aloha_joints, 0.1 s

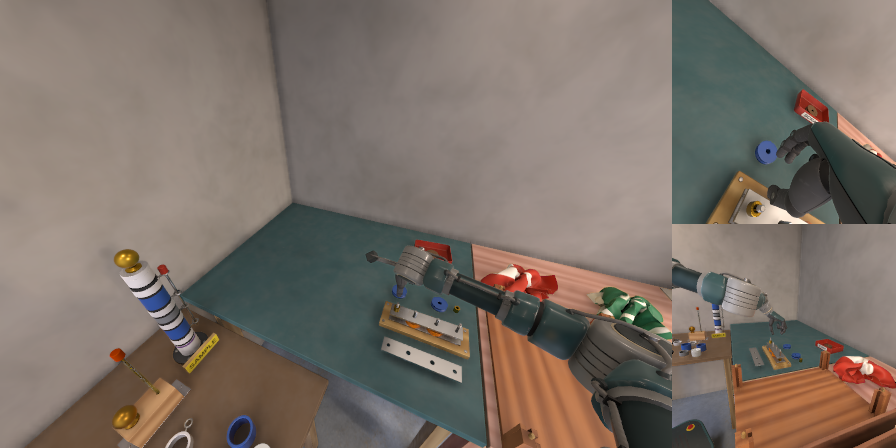R joints 64 49 -77 99 36 -77 78, 604 -216 889, 0 0 -100, 91 -42 0, 37, tips 15 21 124, 24 73 126, 7 73 125, -10 40 65, -22 40 59. Torso joints 714. Base. Camera 141 -6 1453, 82 -1 -57, -2 -100 0
[1.117, 0.857, -1.337, 1.724, 0.632, -1.337, 1.370, 0.39, 0.015, 0.021, 0.124, 0.024, 0.073, 0.126, 0.007, 0.073, 0.125, -0.010, 0.040, 0.065, -0.022, 0.040, 0.059, 0.714, 0.000, 0.000, 0.000]

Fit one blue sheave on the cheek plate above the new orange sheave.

[1.160, 0.797, -1.358, 1.517, 0.676, -1.232, 1.272, 0.66, 0.015, 0.007, 0.124, 0.024, 0.086, 0.126, 0.006, 0.086, 0.125, -0.010, 0.040, 0.066, -0.022, 0.040, 0.059, 0.713, 0.000, 0.000, 0.000]
